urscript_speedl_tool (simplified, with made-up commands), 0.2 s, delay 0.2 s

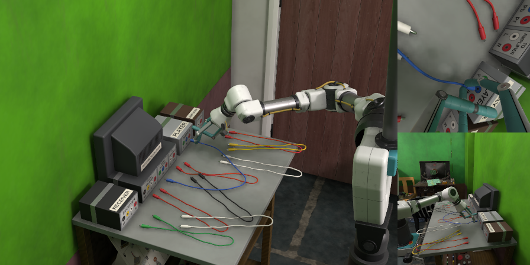R -15 1410 2016, -53 82 21, -76 -57 30, 34, tips 0 53 154, 8 4 199, -8 3 199. Base. Camera 1454, -1 56 83, 100 1 0

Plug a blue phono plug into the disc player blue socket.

speedl(in_tool([-0.001, 0.013, 0.012, 0.00, 0.00, 0.00]), a=5)
rq_move(227)
set_thumb([0.000, 0.000, 0.000])
set_index([0.000, 0.000, 0.000])
set_middle([0.000, 0.000, 0.000])
set_base([0.000, 0.000, 0.00])
